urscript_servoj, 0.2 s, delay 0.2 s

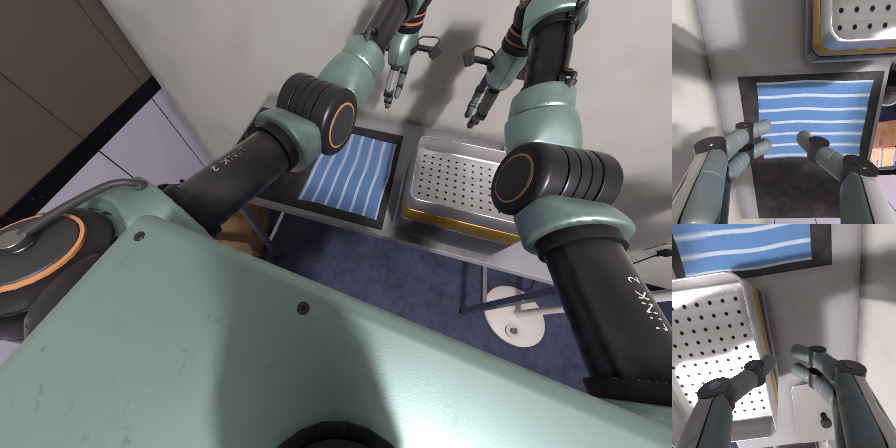R joints 76 -13 39 -4 -113 11, 685 -107 1023, 2 0 -100, 100 0 2, 16, tips 0 -17 146, 12 16 147, -12 16 147. L joints 78 -13 36 -4 -112 12, 685 101 1023, 2 0 -100, -100 0 -2, 27, tips 0 22 145, 12 -21 147, -12 -21 146. Torso joints 652. Base. Camera 115 25 1393, 42 17 -89, 37 -93 0
servoj([1.3268, -0.2235, 0.6742, -0.0639, -1.9791, 0.1945]) # right
rq_move(223) # right
set_thumb([0.000, -0.017, 0.146]) # right
set_index([0.012, 0.016, 0.147]) # right
set_middle([-0.012, 0.016, 0.147]) # right
servoj([1.3529, -0.2340, 0.6225, -0.0625, -1.9599, 0.2014]) # left
rq_move(201) # left
set_thumb([0.000, 0.022, 0.145]) # left
set_index([0.012, -0.021, 0.147]) # left
set_middle([-0.012, -0.021, 0.146]) # left
set_torso([0.652])
set_base([0.000, 0.000, 0.0000])

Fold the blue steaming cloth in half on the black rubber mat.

servoj([1.3319, -0.2173, 0.6594, -0.0578, -1.9698, 0.1917]) # right
servoj([1.3687, -0.2367, 0.5868, -0.0609, -1.9420, 0.2065]) # left
set_middle([-0.012, -0.021, 0.147]) # left
set_base([-0.049, 0.083, 0.0754])
